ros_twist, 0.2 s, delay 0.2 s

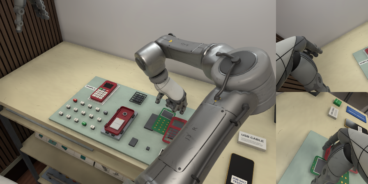R 639 -234 52, 19 11 -98, -18 -97 -15, 56, tips 10 2 135, 16 100 136, 7 47 80, -11 44 71. L 595 263 323, 0 0 -100, -100 0 0, 104, tips 9 10 133, 25 -112 135, 7 -113 135, -11 -113 131. Camera 25 -299 628, 73 23 -65, 32 -95 2

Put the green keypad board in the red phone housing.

right_twist: {linear: {x: 0.002, y: 0.001, z: -0.026}, angular: {x: 0.00, y: 0.00, z: 0.00}}
right_gripper: {position: 0.042}
right_thumb: {thumb_x: 0.006, thumb_y: 0.034, thumb_z: -0.018}
right_index: {index_x: 0.000, index_y: -0.012, index_z: -0.008}
right_middle: {middle_x: 0.000, middle_y: 0.000, middle_z: 0.000}
right_ring: {ring_x: 0.000, ring_y: 0.000, ring_z: 0.000}
left_twist: {linear: {x: 0.000, y: 0.000, z: 0.000}, angular: {x: 0.00, y: 0.00, z: 0.00}}
left_gripper: {position: 0.104}
left_thumb: {thumb_x: 0.000, thumb_y: 0.000, thumb_z: 0.000}
left_index: {index_x: 0.000, index_y: 0.000, index_z: 0.000}
left_middle: {middle_x: 0.000, middle_y: 0.000, middle_z: 0.000}
left_ring: {ring_x: 0.000, ring_y: 0.000, ring_z: 0.000}
